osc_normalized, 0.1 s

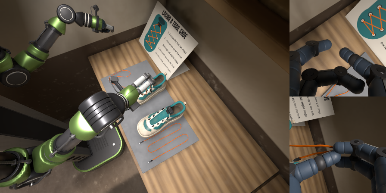R 496 -151 377, 92 32 -23, 29 -16 94, 0, tips 0 -5 127, 12 3 130, -12 1 129. L 494 323 243, 56 27 -78, 67 -70 24, 0, tips 0 11 145, 12 -18 146, -12 21 97. Base. Camera 356 -367 800, 19 36 -91, 88 -47 0

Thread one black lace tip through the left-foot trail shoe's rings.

[-0.024, 0.123, 0.013, -0.017, -0.018, 0.104, 1.00, 0.000, 0.000, 0.000, 0.000, 0.000, 0.000, 0.000, 0.000, 0.000, 0.000, 0.000, 0.000, 0.000, 0.000, 0.000, 1.00, 0.000, 0.000, 0.000, 0.000, 0.000, 0.000, 0.000, 0.000, 0.000, 0.000, 0.000, 0.000]
